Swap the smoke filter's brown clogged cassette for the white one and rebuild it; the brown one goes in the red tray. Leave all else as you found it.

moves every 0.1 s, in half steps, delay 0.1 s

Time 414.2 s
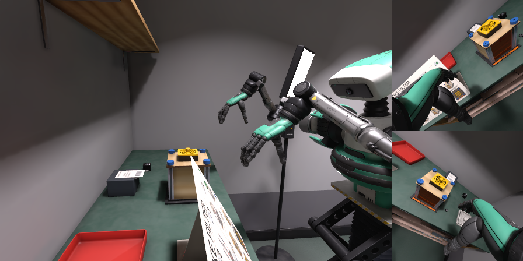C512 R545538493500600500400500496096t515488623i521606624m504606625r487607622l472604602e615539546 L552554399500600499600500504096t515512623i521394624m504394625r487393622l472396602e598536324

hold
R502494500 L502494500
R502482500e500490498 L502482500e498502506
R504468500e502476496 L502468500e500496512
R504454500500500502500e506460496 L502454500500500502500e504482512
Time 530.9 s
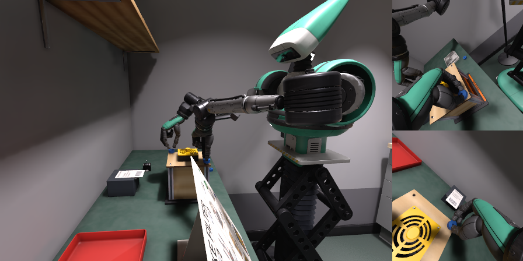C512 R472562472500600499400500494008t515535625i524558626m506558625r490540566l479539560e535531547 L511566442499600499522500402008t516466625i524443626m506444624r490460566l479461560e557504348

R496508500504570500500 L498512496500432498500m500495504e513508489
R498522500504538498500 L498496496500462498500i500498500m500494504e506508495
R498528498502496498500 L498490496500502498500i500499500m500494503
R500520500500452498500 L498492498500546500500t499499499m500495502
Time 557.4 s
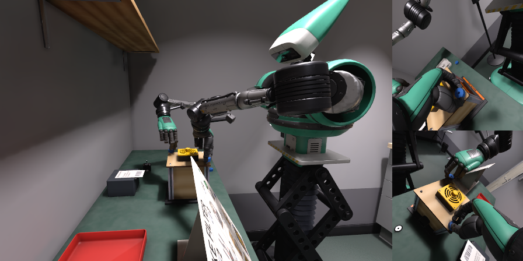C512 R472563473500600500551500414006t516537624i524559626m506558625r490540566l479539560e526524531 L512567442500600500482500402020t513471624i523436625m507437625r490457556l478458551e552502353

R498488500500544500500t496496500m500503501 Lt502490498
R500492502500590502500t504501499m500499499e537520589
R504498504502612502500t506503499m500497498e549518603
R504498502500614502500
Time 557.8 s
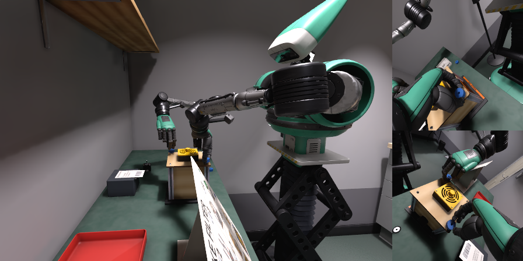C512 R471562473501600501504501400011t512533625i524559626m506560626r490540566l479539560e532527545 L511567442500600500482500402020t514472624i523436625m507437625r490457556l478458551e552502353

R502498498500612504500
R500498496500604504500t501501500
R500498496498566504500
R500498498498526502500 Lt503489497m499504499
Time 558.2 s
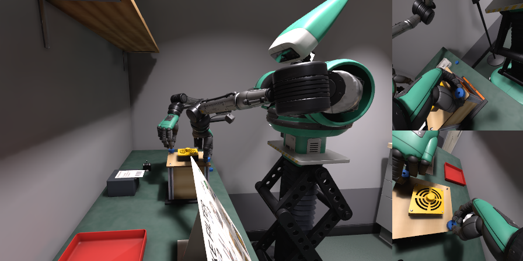C512 R471561472500600500443500418008t515535624i524559626m506559625r490540566l479539560e539527556 L511567442500600500482500402020t514472624i523436625m507437625r490457556l478458551e552502353

hold
hold
hold
R500500500
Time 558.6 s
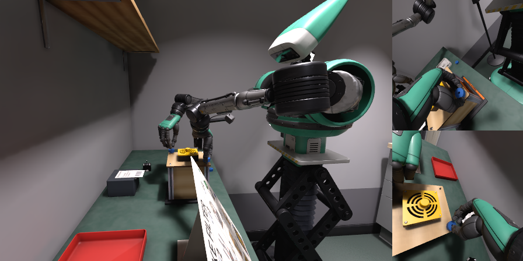C512 R471561472500600499439499421008t515535624i524559626m506559625r490540566l479539560e539527556 L511567442500600500482500402020t515472624i523436625m506437625r490457556l478458551e552502353

Rt500497500i500503500m500503500
Rt500491500i500508500m500508500
Rt500487500i500512500m500512500
hold
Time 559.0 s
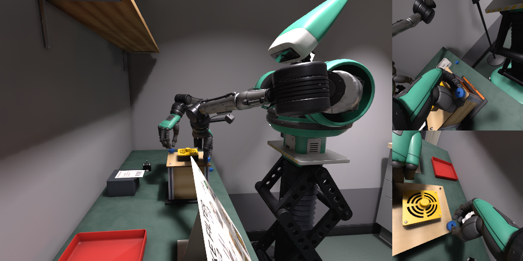C512 R471561472500600499439499421023t515528624i524566626m506566625r490540566l479539560e539527556 L511567442500600500482500402020t515472624i523436625m506437625r490457556l478458551e552502353

hold
Rm500502500
hold
Lt501489498
R500500500
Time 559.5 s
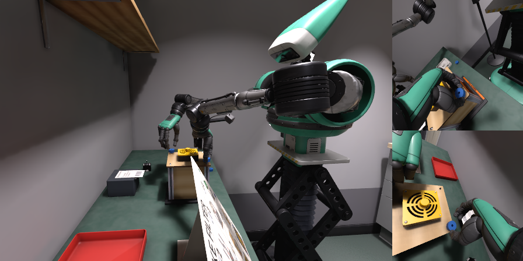C512 R471561472500600500439499421034t515522624i524571626m507571625r490540566l479539560e539527556 L511567442500600500482500402020t515472625i523436625m506437625r490457556l478458551e552502353

R500508500
R502518500
R502524500
R500520500
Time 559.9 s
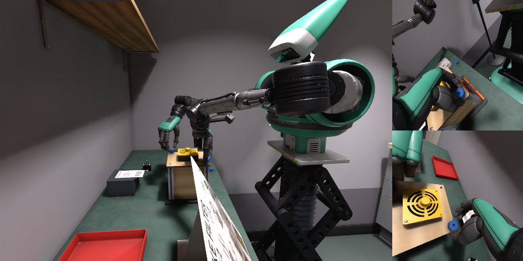C512 R471565472500600500439500421034t515522624i524571626m507571625r490540566l479539560e539528556 L511567442500600500482500402020t515472625i523436625m506437625r490457556l478458551e552502353

R500512500
hold
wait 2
Rt500506500i500494500m500494500
Rt500511500m500489500
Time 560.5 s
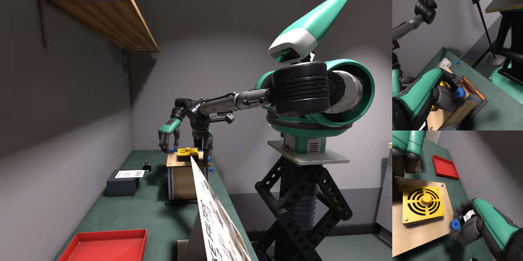C512 R471566472500600500439499421034t515522624i524571626m507571625r490540566l479539560e540529556 L511567442500600500482500402020t515472625i523436625m506437625r490457556l478458551e552502353

Rt500505500i500494500m500495500
Rt500499500i500494500m500495500
Rt501505498i500498499m500499499r500500499
Rt501512497i499496498m500496498r500500497l500500498
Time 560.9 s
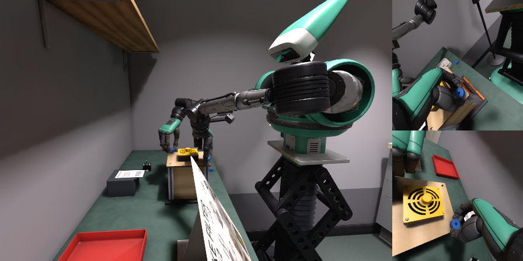C512 R471566473500600499439499421023t514525625i524563626m507563626r490540566l479539560e540529556 L511567442500600500482500402020t515472625i523436625m506437625r490457556l478458551e552502353

R500500500t502518495i499495498m499495497 Lt500489497i500507498m500503499
Rr500500497l501500497
R500498498500492500500i499494499m500494498r500500497
R498498498500478500500t501515496i499493498m500494498r500500497l501501498
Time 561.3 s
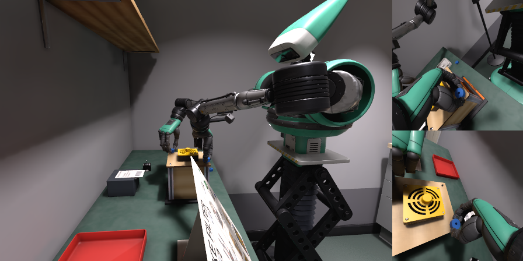C512 R471566473500600500440499420020t515528624i524563625m506563625r490540563l479539557e540529556 L511567442500600500482500402020t513471625i524437625m506437626r490457556l478458551e552502353

R498498498500454498500r500500497l500500498
R500500498500432498500r500500497l500500498
R500496498498436500500 Lt503490497m500504498
R500492498498466500500r500501497l500501498
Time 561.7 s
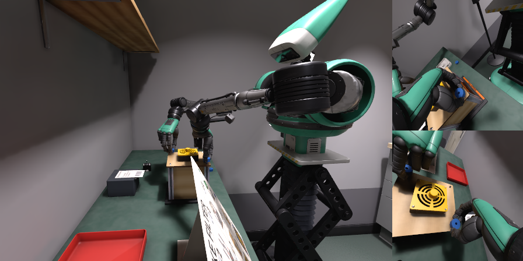C512 R471566473500600500471500404020t515528624i524563625m506562625r490540559l479540554e537529551 L511567442500600500482500402020t513471624i524437625m506437626r490457556l478458551e552502353

hold
R500494498500498500500
R500498500t500510498i499496499m500497499r499501499l500501498
hold
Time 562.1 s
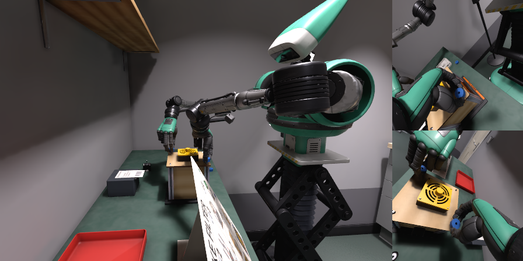C512 R471565472500600500480500402020t515528624i524563625m506563625r490541557l479541552e536529550 L511567442500600500482500402020t514472624i524437625m506437625r490457556l478458551e552502353

Rr500501499
Rm500496498r500502499
hold
R500490500 L500494500
